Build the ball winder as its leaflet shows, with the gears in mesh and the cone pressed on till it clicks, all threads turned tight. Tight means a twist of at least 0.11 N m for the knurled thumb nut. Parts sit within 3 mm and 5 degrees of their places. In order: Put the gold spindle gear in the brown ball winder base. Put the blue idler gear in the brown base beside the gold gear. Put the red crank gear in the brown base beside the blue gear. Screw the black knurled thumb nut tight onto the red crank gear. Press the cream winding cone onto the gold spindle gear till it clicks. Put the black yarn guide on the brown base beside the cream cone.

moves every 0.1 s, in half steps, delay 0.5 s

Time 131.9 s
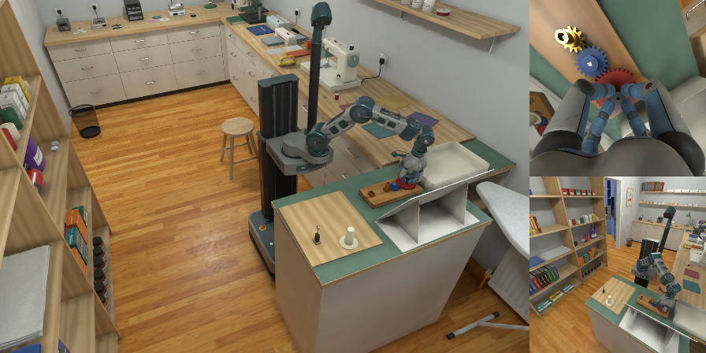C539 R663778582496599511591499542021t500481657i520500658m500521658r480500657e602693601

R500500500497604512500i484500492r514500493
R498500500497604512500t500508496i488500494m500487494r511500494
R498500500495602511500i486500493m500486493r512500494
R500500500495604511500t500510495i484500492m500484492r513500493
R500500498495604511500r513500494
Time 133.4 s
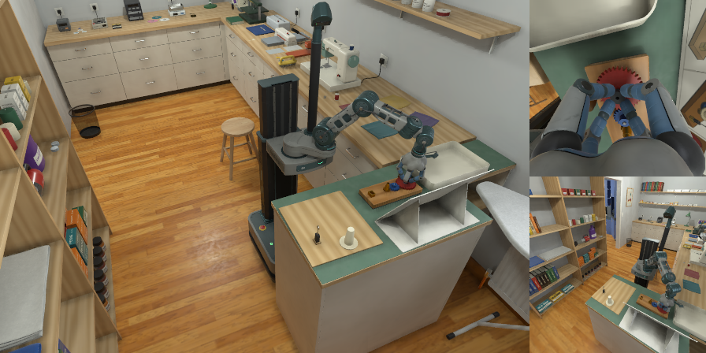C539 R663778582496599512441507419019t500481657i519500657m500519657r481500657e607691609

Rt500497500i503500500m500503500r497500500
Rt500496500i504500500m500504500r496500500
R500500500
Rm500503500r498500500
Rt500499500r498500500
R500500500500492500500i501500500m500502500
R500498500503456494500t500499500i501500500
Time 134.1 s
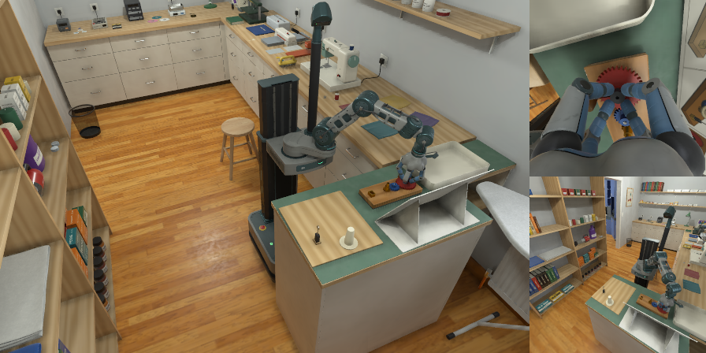C539 R663778582496599511441507420024t500478657i522500657m500521657r478500657e607691610

R500498500503416490500i501500500
R498498500505396489500
R500496500505390489500
R500496500506390487500
R500496500506392487500
R500498500506392487500
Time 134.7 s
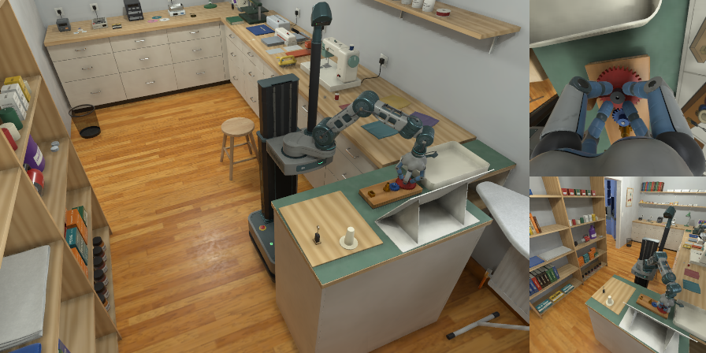C539 R663778582495599511452508413031t500475657i524500657m500525657r475500657e607691609

R500500500505390489500
R500500500505390489500
R500498500506392487500
R498500500506392487500
R498500500506392487500
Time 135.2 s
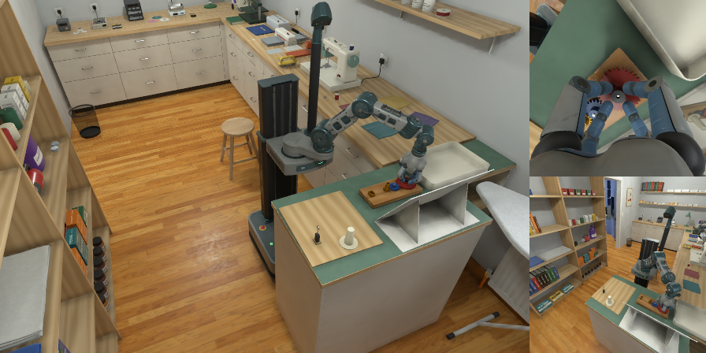C539 R663777582496599511547512413032t500475657i525500657m500525657r475500657e605691606

R500500500505392489500
R500500500503390488500
R500500500504390486500
R500502500506392487500
R500502500506392487500
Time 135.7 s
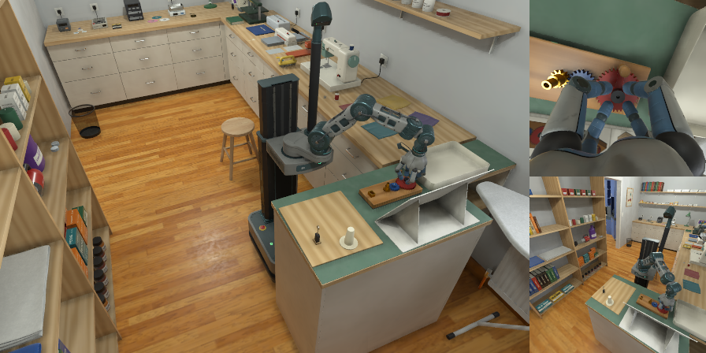C539 R663777582496599512600505494032t500475657i525500657m500525657r475500657e603692602

R500504500506392487500
R500504500505392489500
R500504500503398488500
R500502502503436492500
R498500500500476496500
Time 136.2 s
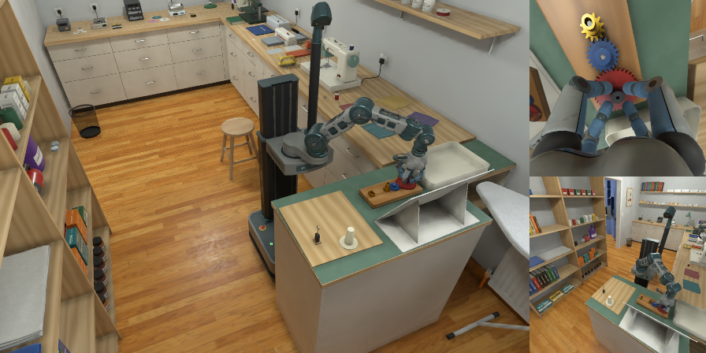C539 R663777582496599511558493581032t500475657i525500657m500525657r475500657e601695599

hold
Rt500505500i495500500m500496500r505500500
hold
Rt500505500i495500500m500496501r505500500
Rt500505500i495500500m500496500r501500500
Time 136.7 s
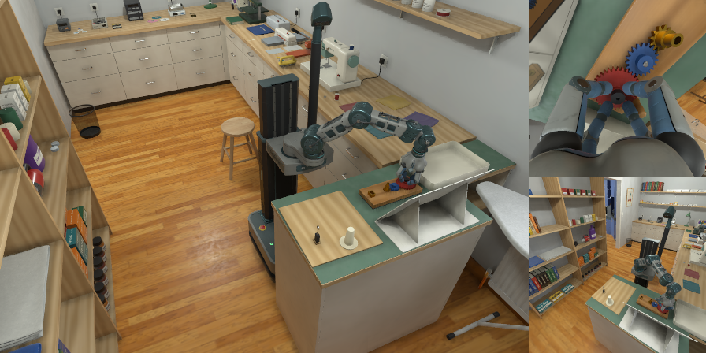C539 R663778582495599511475488596031t500475657i525500657m500525657r475500657e600698596

Rt500501500i495500500m500501500
Rt500502499i497500498m500496498r505500498
Rt500506496i492500495m500490495r511500495
Rt500507496i490500494m500487494r513500494
R500498500500508500500m500489495
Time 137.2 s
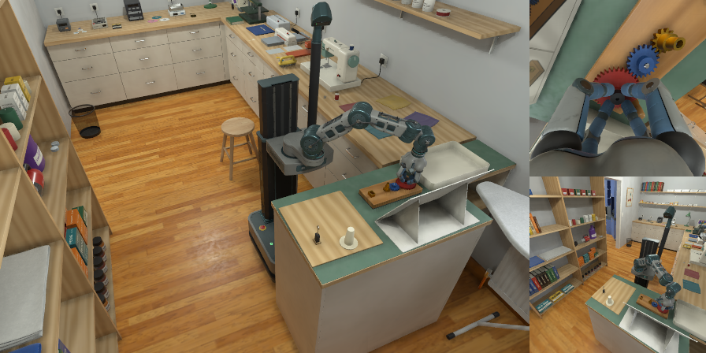C539 R663778582496599511473488596023t500479658i521500657m500522657r478500658e600698596

R500498500500542504500t500507497i489500495m500488495r513500494
R500498500497580510500t500508497i487500494m500486494r514500494
R500498500494600513500t500507497i490500495m500489495r511500495
R500498500494604513500
R500498500497604512500i487500494m500487494r513500494
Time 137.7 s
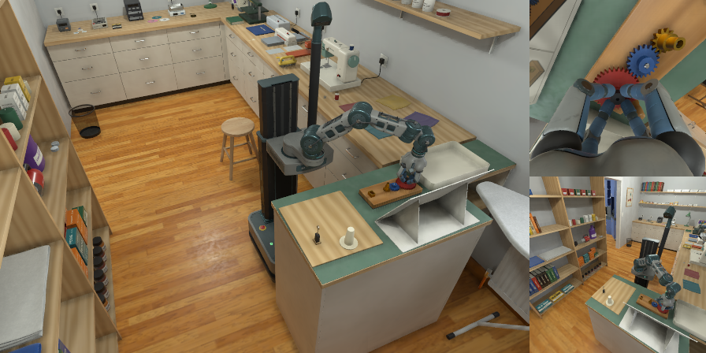C539 R663778582496599511473488596020t500481657i519500657m500521657r479500657e600698596

R500500500495606511500t500508496i485500493m500484492r515500493
R500500500495606511500t500509496i485500492
R500498500497604512500t500507497i487500494m500488494r512500495
R500500500496604514500t500508497i486500493m500486494r513500494
R502500500494606513500t500508496i484500492m500484492r515500492
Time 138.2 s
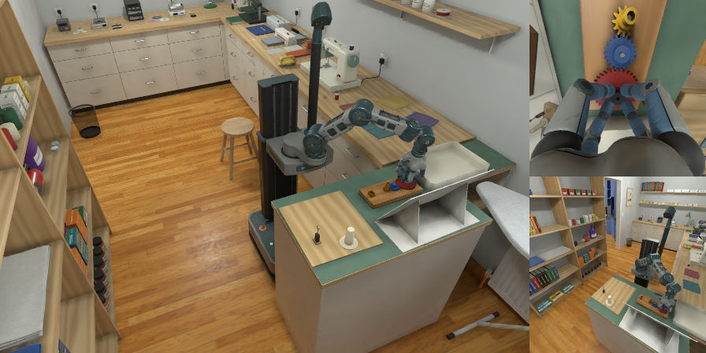C539 R663778582495599511540492591021t500481657i519500657m500521657r479500657e601696598

R500500500495606511500r514500493
R498500500495604511500i486500493m500487494r512500494
R498500500497604512500t500509496i485500492m500486493r513500493
R500500498497606512500i484500492r514500493
R500500498497606512500
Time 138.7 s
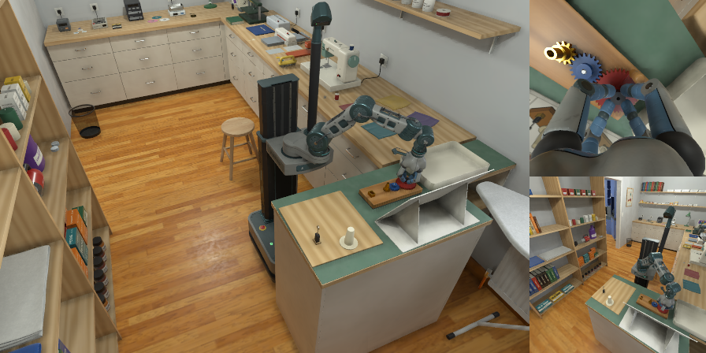C539 R663778582496599512598502520019t500482657i520500657m500520657r481500657e603693602

R500500500494606513500t500507497i487500493m500488494r511500495
R500500500494606513500t500508497i485500493m500487494r512500495
R500500498495606511500t500509496i484500492m501485493r514500494
R498500498497604512500t500508496i486500493m501487494r512500494
R498500500497604512500i488500494m501490495r510500495
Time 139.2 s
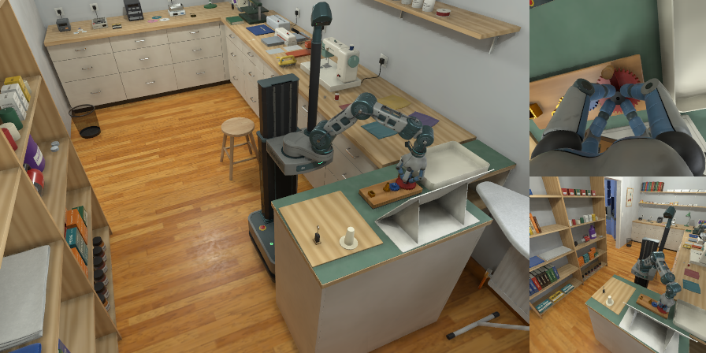C539 R663778582496599511573511432019t500481657i519500657m500519657r481500656e605692605

R498500500494606513500i486500493m501488494r512500494
R498502500494606513500t500510495i484500492m501486493r514500493
R500502500495604511500i484500492m501487494
R500500500495604511500m501487494r513500494
R498500500495606511500t500509496m501487494
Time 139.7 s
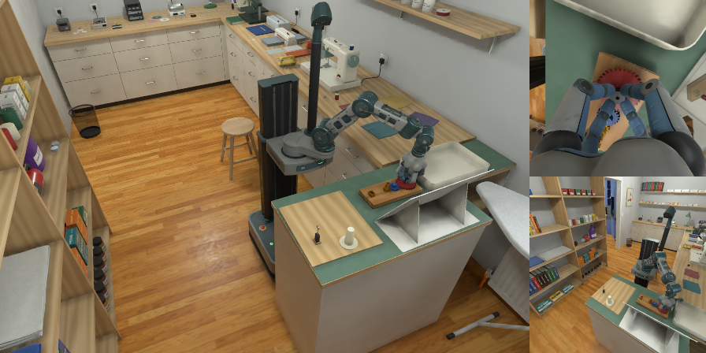C539 R663778582496599512485511402019t500481657i519500657m500519657r481500657e607691608

R498500500497600512500
R500500500497562508500
R500500500498524504500
hold
hold
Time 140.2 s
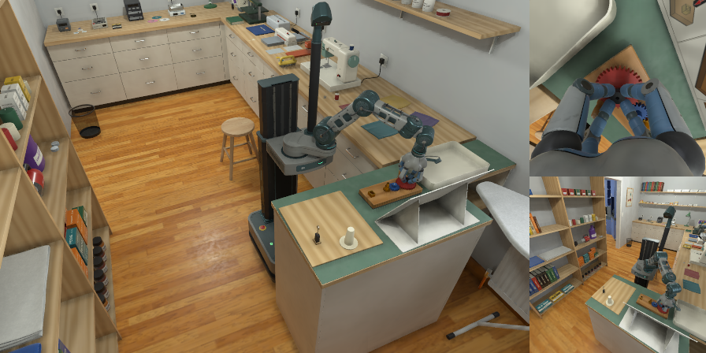C539 R663778582496599511411501455020t500480657i519500657m500519657r480500657e608692611

R500500500502486498500t500507497i489500495m501491496r511500495
R500500500502472496500t500502499i496500498m500497498r504500498
R500500500500478498500t500499500i501500500m500501500r499500500
Rt500497500i503500500m500503500r497500500
R500500500500500500500t500496500i504500500m500504500r496500500
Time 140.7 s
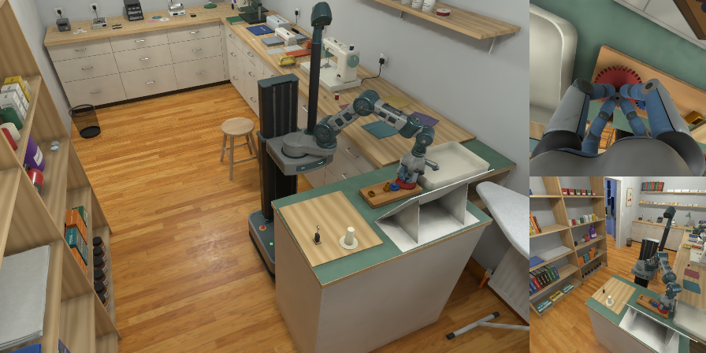C539 R663778582495599511400495501019t500481657i519500656m500519657r481500657e609692612

hold
Ri503500500
R500500500t500499500m500502500r498500500
Rt500499500i502500500
R498492500498500498500m500502500
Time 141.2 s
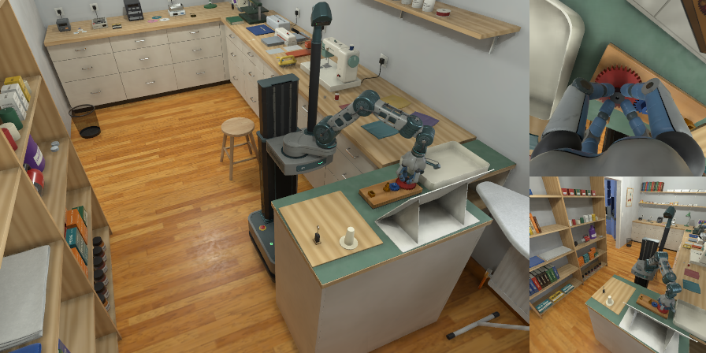C539 R663778582495599511401497487023t500479657i520500657m500521657r479500657e609692612

R498474502492500497500t500499501i501500501m500502501
R490456495487500493500i501500501
R480444484486500484500
R458448461490500477500t500489500i511500500m500510500r489500500
R436462441497500472500m500510500
R425478429501500470500
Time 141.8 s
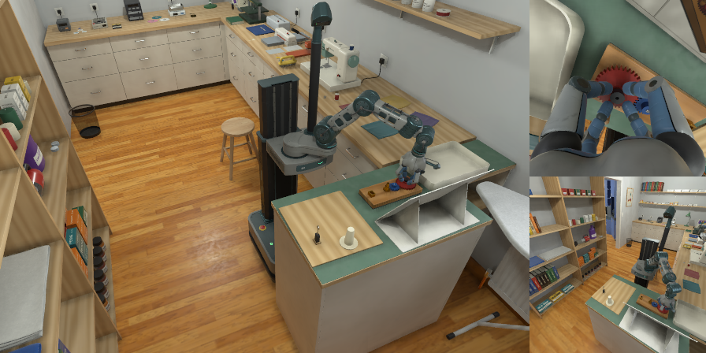C539 R663778582496599511401497487031t500475657i525500657m500525657r475500657e608691612

R422484427503500472500
R422486427501502476500
R422488425496502483500
R424490425491502491500
R424494427486502498500
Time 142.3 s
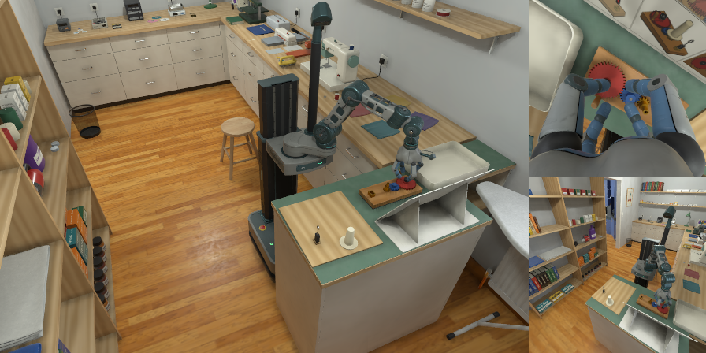C539 R656766574512599502402512487048t500466658i533500658m500533658r467500657e594682617

R426496427481502504500
R426496427479504508500
R425496429479504512500
R423498429478504514500
R426498427479504512500
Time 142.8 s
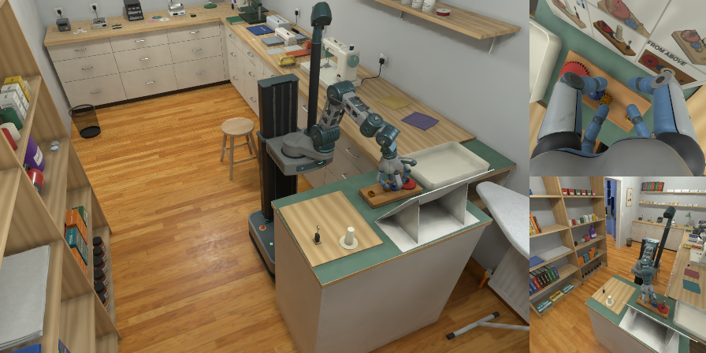C539 R635762554530595499405530487054t500463658i536500657m500536658r464500657e578678611

R426498425479504512500
R426500425481504512500
R426502427485504510500
R426502427489504509500
R426502427491502509500
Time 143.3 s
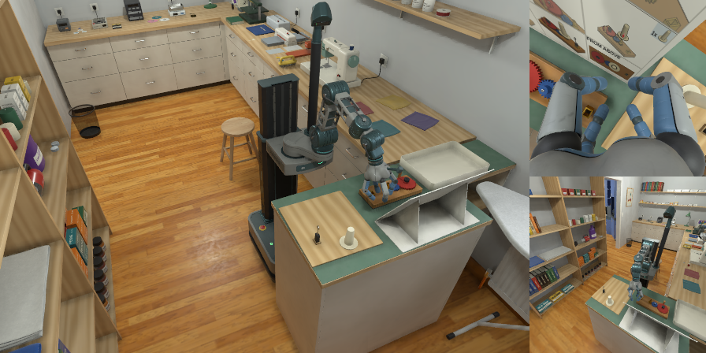C539 R615761535524595481403521485054t500463658i536500657m500536658r464500657e572677610

R427504430493502507500
R433504432493502507500
R446508446495502506500
R466514466
R482512482498500502500
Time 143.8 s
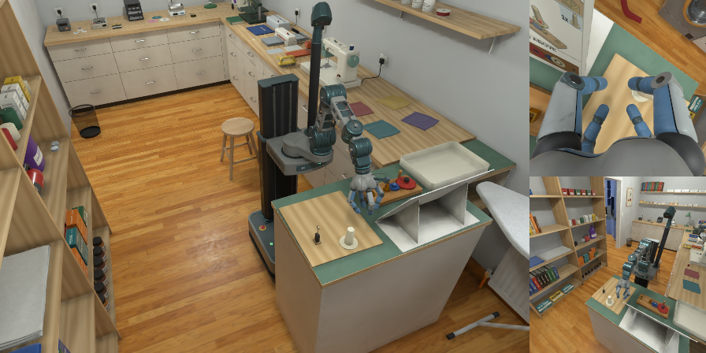C539 R595761515514593466402510486054t500463658i536500657m500536658r464500657e568678603

hold
hold
hold
R500522502
R500544502
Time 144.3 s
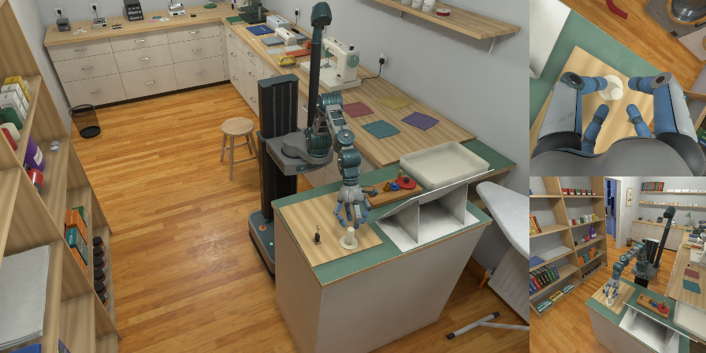C539 R579763499509592463401504487054t500463658i536500657m500536658r464500657e564681592

R500560502
R500562500
R500554500
R500540500
R500522502
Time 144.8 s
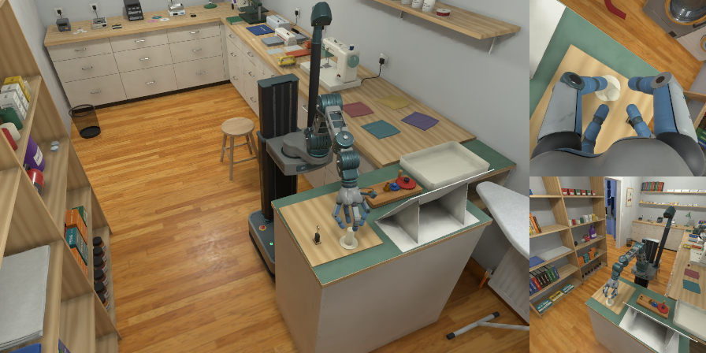C539 R578765498508592462401503486054t500463658i537500657m500536658r464500657e564682591

hold
hold
Rt500506500i495500500m500494500r505500500
hold
Rt500506500i495500500m500494500r505500500
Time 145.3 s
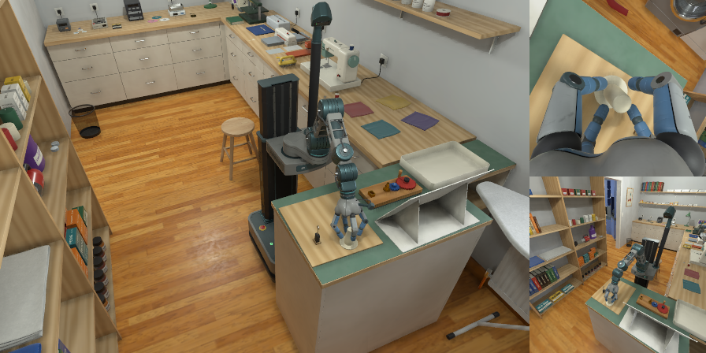C539 R578780498508592462401503486054t500463658i536500657m500536658r464500657e564685586

Rt500506500i495500500m500494500r505500500
Rt500506500i495500500m500494500r505500500
Rt500506500i495500500m500494500r505500500
Rt500506500i495500500m500494500r505500500
Rt500501500i498500500m500499500r501500500
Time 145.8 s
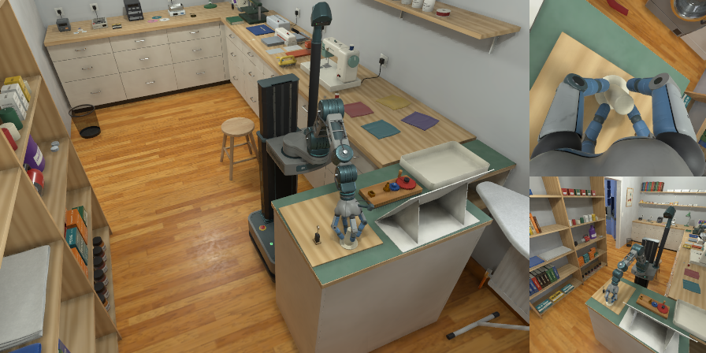C539 R578781499508592462401503486044t500469658i533500657m500531658r467500657e565685586

Rt500506497i492500497m500491496r508500497
Rt500512494i483500492m500482491r517500492
Rt500516492i477500488m500476487r523500488
Rm500477488r522500489
Ri479500490
Rt500514493
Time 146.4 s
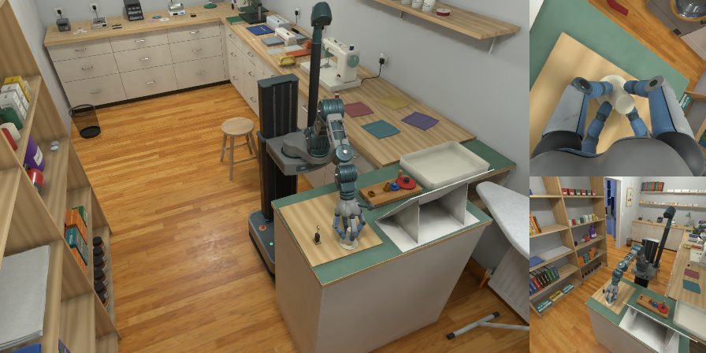C539 R579781499508592462401503486031t500475659i527500658m500525658r472500658e565685586

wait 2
R500488498
R500476498
R500470500
R500472500
R500484500
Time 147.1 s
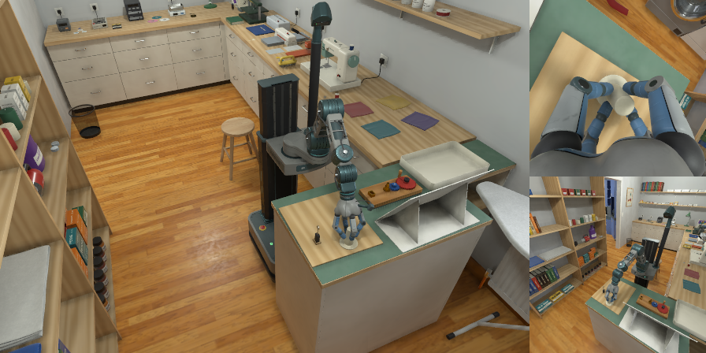C539 R578781499508592462401503486028t500477657i525500657m500524657r474500657e565685586

hold
R500500500
hold
hold
R500480500
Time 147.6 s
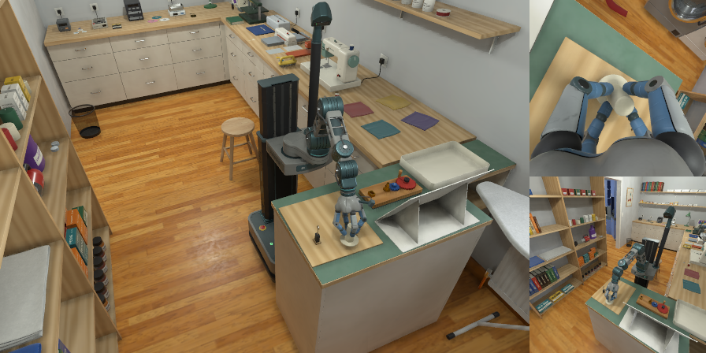C539 R578775498508592462401503486028t500477657i525500657m500524657r474500657e564684588

R504462504
R519452524500496500500
R537454546502490500500
R551462564502486502500
R558474575502486502500
R564482579502484502500
R565486582504484500500
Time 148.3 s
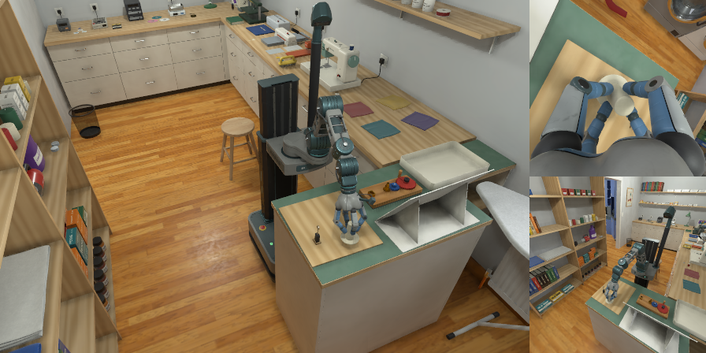C539 R579771499508592462401503487028t500477657i525500657m500524657r474500657e564683590

R563488581504484500500
R563490581502484502500
R563492581502484502500
R563492581502484502500
R563494581502482502500
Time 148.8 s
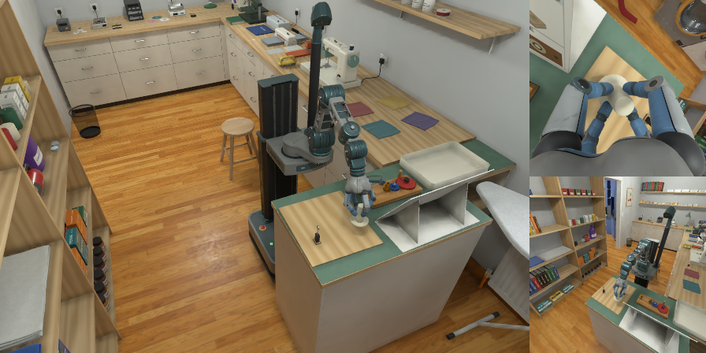C539 R592762516512592463403502475028t500477657i525500657m500524657r474500657e568677605

R565494582502482502500
R565494582502484502500
R563494581502484500500
R563492581502484500500
R564492579502484500500
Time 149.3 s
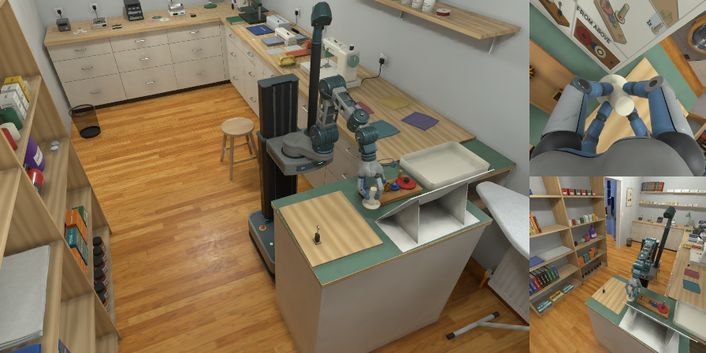C539 R609759537516593467408502461028t500477657i525500657m500524657r474500657e571675621

R557496571502484498500
R546504559502486498500
R528514535
R514524518
R504518504500498500500
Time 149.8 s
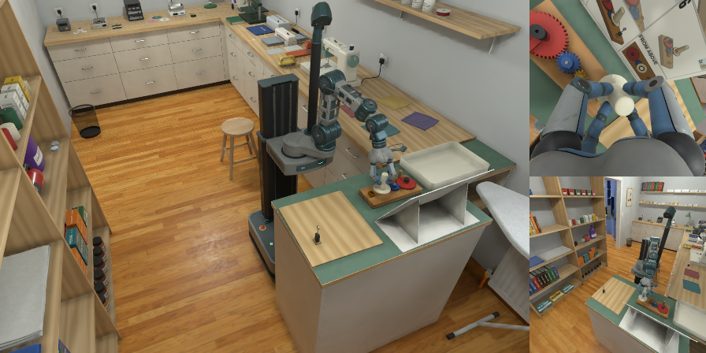C539 R627758559519593470415501447028t500477657i525500657m500524657r474500657e572675633

hold
hold
R500500500
hold
R500504500
